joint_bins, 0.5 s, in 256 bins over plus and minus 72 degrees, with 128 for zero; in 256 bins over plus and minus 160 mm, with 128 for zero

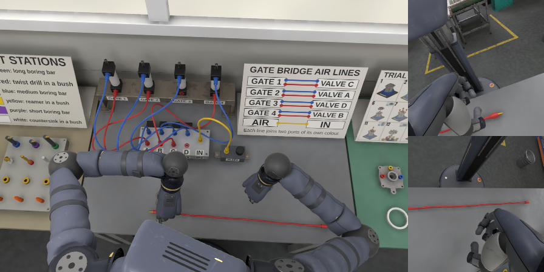R joints 32 51 -40 128 73 -103 -78, 367 -228 112, 36 -25 -90, -65 62 -43, 7, tips 18 31 106, 18 63 108, 6 44 74, -10 40 66, -21 39 60. L joints 67 27 -85 118 -77 105 108, 277 112 129, 7 31 -95, 99 10 10, 10, tips 17 -29 107, 18 -65 108, 7 -44 74, -10 -40 66, -22 -40 59. Torso joints 742. Base. Camera 82 -48 1191, 40 2 -92, 5 -100 0

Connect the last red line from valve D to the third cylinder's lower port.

143 145 103 120 144 127 104 18 128 128 128 128 128 128 128 128 128 128 128 128 128 128 128 131 123 114 118 127 123 120 25 128 128 128 128 128 128 128 128 128 128 128 128 128 128 128 128 128 128 128
